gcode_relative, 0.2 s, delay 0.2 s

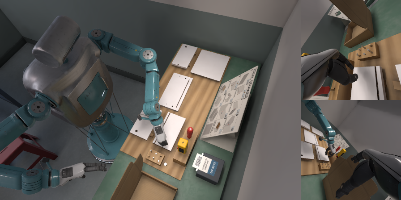R 416 -356 309, 32 27 -91, 69 59 42, 96, tips 15 -12 123, 21 106 124, 4 106 125. L 585 -41 93, 17 12 -98, -63 77 -2, 8, tips 15 -30 123, 16 -63 124, 6 -43 74. Base. Camera 800 -371 1172, -32 42 -85, 89 45 -11

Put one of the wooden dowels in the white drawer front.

T2 G91 G1 X5.9 Y-22.7 Z1.3 A0.6 B-0.7 C-2.7 S0.0
T2 M100 (index) 0.1 -1.4 0.5
